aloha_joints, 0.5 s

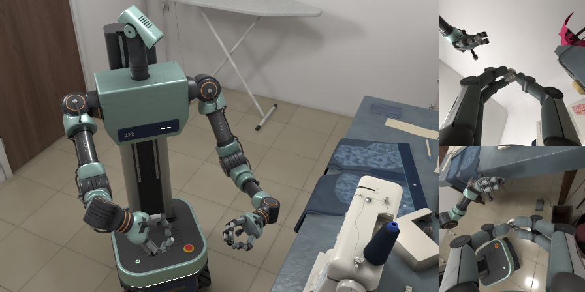R joints 56 -2 69 52 -110 63, 637 -46 127, 3 75 -66, 82 -39 -41, 10, tips 0 -13 129, 12 12 130, -12 15 131. L joints 18 13 81 112 -55 -142, 647 145 64, 58 -78 22, 73 38 -57, 12, tips 0 15 145, 12 -15 146, -12 -14 146. Torso joints 483. Camera 1556 -200 1131, -77 26 -59, 32 95 0
[0.310, 0.229, 1.413, 1.960, -0.954, -2.484, 0.10, 0.000, 0.015, 0.145, 0.012, -0.015, 0.146, -0.012, -0.014, 0.146, 0.979, -0.035, 1.203, 0.900, -1.926, 1.091, 0.08, 0.000, -0.013, 0.129, 0.012, 0.012, 0.130, -0.012, 0.015, 0.131, 0.483]

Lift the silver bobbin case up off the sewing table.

[0.468, 0.056, 1.097, 2.071, -1.271, -2.574, 0.00, 0.000, -0.005, 0.136, 0.012, -0.001, 0.141, -0.012, -0.001, 0.141, 0.979, -0.034, 1.203, 0.901, -1.927, 1.092, 0.00, 0.000, -0.010, 0.127, 0.012, 0.009, 0.129, -0.012, 0.012, 0.129, 0.483]
